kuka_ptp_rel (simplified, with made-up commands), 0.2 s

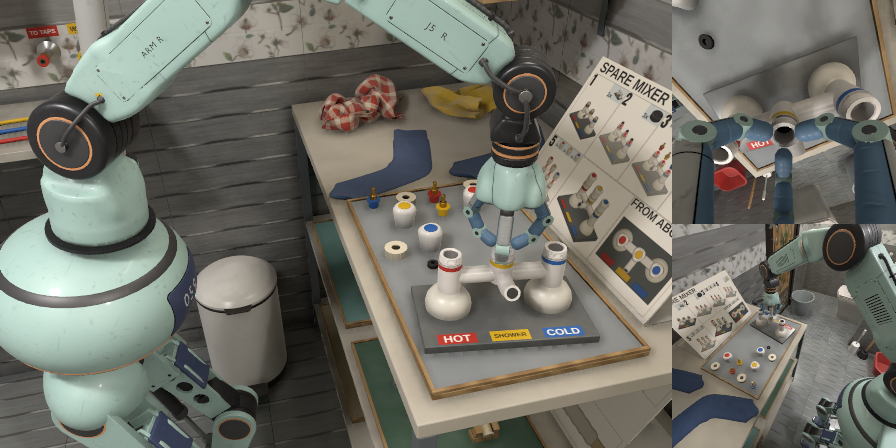R joints 9 38 78 2 56 37, 570 -93 124, 0 0 -100, 68 -73 0, 25, tips 0 -20 133, 18 10 132, -18 10 133. Torso joints 280. Base. Camera 366 -806 645, -4 84 -54, 100 1 -6

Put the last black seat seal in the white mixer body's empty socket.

PTP_REL {A1 -0.06, A2 -0.22, A3 0.04, A4 -0.01, A5 0.17, A6 0.07}
GRIP(25.1)
